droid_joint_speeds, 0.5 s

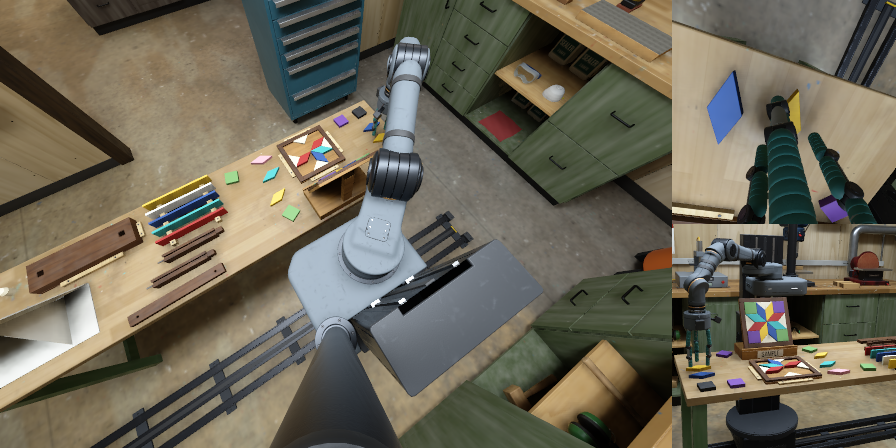R joints 49 -8 73 58 -15 57 -28, 524 -440 38, 0 0 -100, -48 -88 0, 60. Torso joints 811. Base. Camera -12 139 839, 31 -19 -93, -52 -85 0

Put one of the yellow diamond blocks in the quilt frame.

[-0.01, 0.01, 0.07, -0.04, 0.01, -0.04, 0.00, 0.53, 0.000, 0.000, 0.000, 0.000]
